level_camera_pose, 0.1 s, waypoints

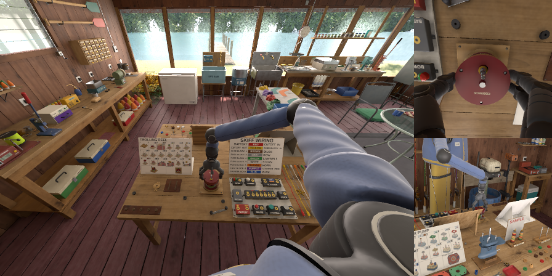R 28 837 586, 0 100 0, -100 0 5, 104, tips 0 -65 177, 15 60 178, -15 62 178. Base. Camera 937, 0 63 77, 100 0 0
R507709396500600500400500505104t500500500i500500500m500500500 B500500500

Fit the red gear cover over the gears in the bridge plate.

R507712396500600500400500505088t500522500i500483500m500482500
